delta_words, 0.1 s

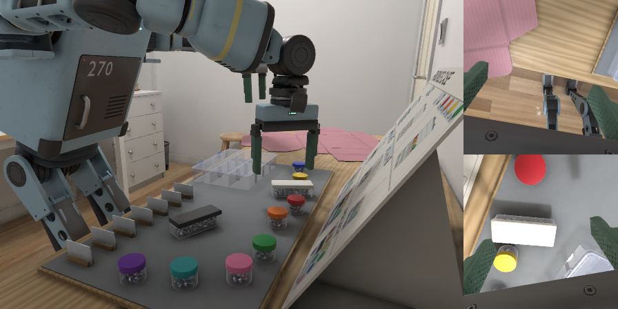R 103 187 609, -1 100 -1, -96 -1 -28, 104. L 76 88 1017, 6 100 -2, -42 0 -91, 110. Base. Camera 265, 0 26 97, 100 0 0

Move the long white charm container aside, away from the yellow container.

R right 11 down 2 away 5 cw 13 tipright 1 L right 0 tipaway 0 B500500500
